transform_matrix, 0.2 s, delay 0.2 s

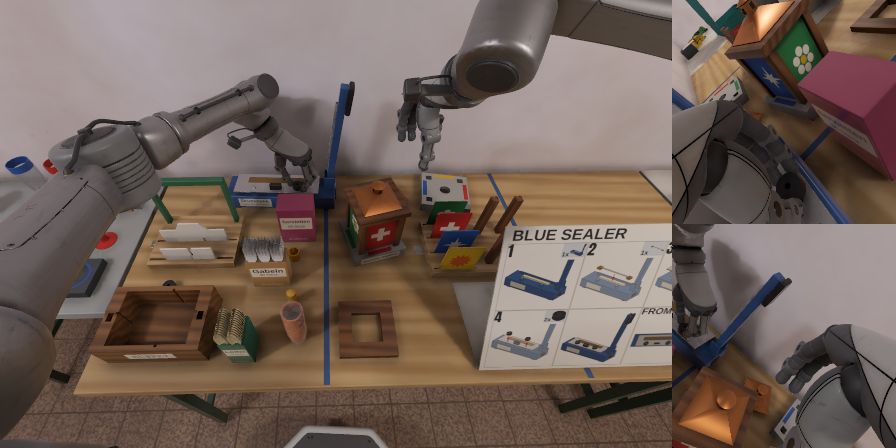R 584 -116 323, 0 0 -100, 98 19 0, 64, tips 12 11 134, 26 91 135, 7 91 136, -11 43 71. L 740 132 84, 0 -1 -100, 20 98 -1, 22, tips 16 -32 134, 26 -72 135, 6 -69 135, -11 -45 62. Base. Head 2 50. Camera 136 2 654, 63 3 -77, 4 -100 0
right matrix: -0.187 0.982 0.001 0.584 0.982 0.187 0.005 -0.116 0.004 0.002 -1.000 0.323; gripper: 0.064; thumb: 0.012 0.011 0.134; index: 0.026 0.091 0.135; middle: 0.007 0.091 0.136; ring: -0.011 0.043 0.071
left matrix: -0.980 0.198 0.000 0.740 0.198 0.980 -0.008 0.132 -0.002 -0.008 -1.000 0.084; gripper: 0.022; thumb: 0.016 -0.032 0.134; index: 0.026 -0.072 0.135; middle: 0.006 -0.069 0.135; ring: -0.011 -0.045 0.062
base: 0.000 0.000 0.000
head: 0.041 0.878

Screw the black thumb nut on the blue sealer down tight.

right matrix: -0.187 0.982 0.002 0.583 0.982 0.187 0.004 -0.115 0.003 0.003 -1.000 0.323; thumb: 0.012 0.010 0.134; ring: -0.011 0.043 0.070
left matrix: -0.978 0.209 -0.005 0.738 0.209 0.978 0.002 0.132 0.006 0.000 -1.000 0.085; gripper: 0.028; thumb: 0.016 -0.029 0.134; index: 0.026 -0.075 0.135; middle: 0.006 -0.073 0.135; ring: -0.011 -0.045 0.061
